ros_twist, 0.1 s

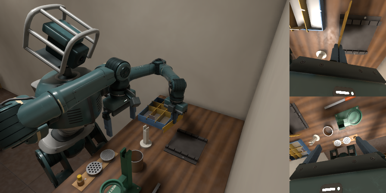R 352 -18 307, 0 0 -100, 0 -100 0, 110. L 384 327 121, -1 -2 -100, 100 -9 -1, 2. Base. Camera 739 -400 741, -51 69 -51, 80 60 1

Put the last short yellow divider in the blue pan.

right_twist: {linear: {x: 0.000, y: 0.000, z: 0.000}, angular: {x: 0.00, y: 0.00, z: 0.00}}
right_gripper: {position: 0.110}
left_twist: {linear: {x: -0.080, y: 0.033, z: 0.007}, angular: {x: -0.05, y: 0.07, z: -0.74}}
left_gripper: {position: 0.000}
cmd_vel: {linear: {x: 0.000, y: 0.000}, angular: {z: 0.00}}
